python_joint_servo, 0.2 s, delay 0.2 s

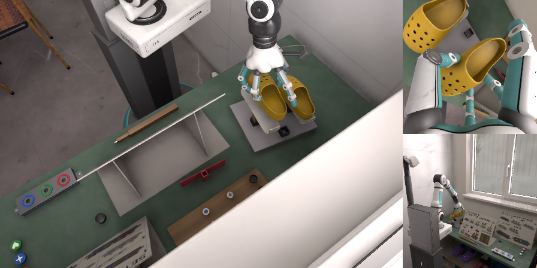R joints -11 10 121 -15 35 132, 553 55 195, 28 -10 -96, -35 -94 0, 68, tips 0 -44 146, 99 -32 140, 22 31 146, -25 35 146, -101 -33 139. Torso joints 684. Camera 800 -388 867, -36 28 -89, 68 73 -5
arm.servo_j([-0.185, 0.170, 2.118, -0.263, 0.606, 2.309])
arm.gripper.move(0.068)
arm.move_thumb(0.000, -0.044, 0.146)
arm.move_index(0.099, -0.032, 0.140)
arm.move_middle(0.022, 0.031, 0.146)
arm.move_ring(-0.025, 0.035, 0.146)
arm.move_little(-0.101, -0.033, 0.139)
torso.move(0.684)

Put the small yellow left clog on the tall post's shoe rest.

arm.servo_j([-0.147, 0.169, 2.136, -0.272, 0.593, 2.286])
arm.gripper.move(0.053)
arm.move_thumb(0.000, -0.040, 0.145)
arm.move_middle(0.022, 0.028, 0.145)
arm.move_ring(-0.025, 0.031, 0.145)
arm.move_little(-0.104, -0.034, 0.137)
